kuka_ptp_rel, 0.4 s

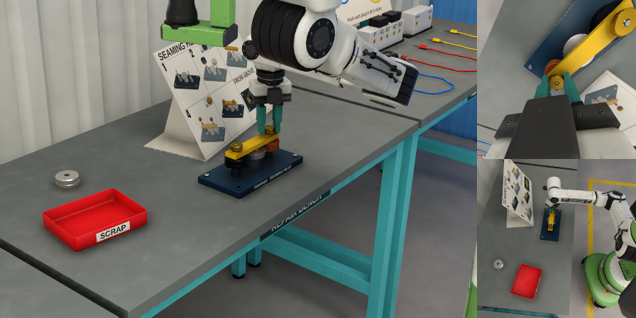R joints -62 -63 86 108 63 -95 -137, 511 -466 101, 0 0 -100, 81 59 0, 29. Torso joints 484. Base. Camera 28 1107 797, 30 -85 -43, -94 -34 1

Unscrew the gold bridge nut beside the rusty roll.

PTP_REL {A1 0.14, A2 1.47, A3 1.35, A4 -0.12, A5 -0.96, A6 -1.17, A7 -18.23}
GRIP(39.1)
